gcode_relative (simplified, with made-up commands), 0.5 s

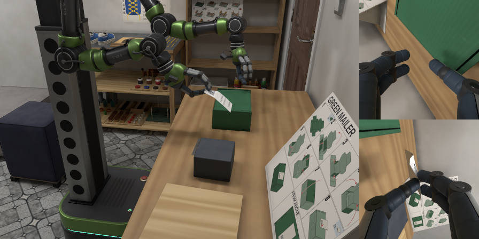R 538 -272 991, 94 -5 -34, 34 -1 94, 0, tips 0 -7 145, 12 6 147, -12 7 146. L 678 -11 947, 31 -70 -65, -24 60 -76, 27, tips 0 23 146, 12 -21 147, -12 -21 146. Base. Camera 632 -1300 1378, -16 88 -44, 98 18 -1

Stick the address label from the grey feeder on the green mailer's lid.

T1 G91 G1 X34.8 Y78.6 Z0.7 A0.4 B0.0 C0.8 S0.0
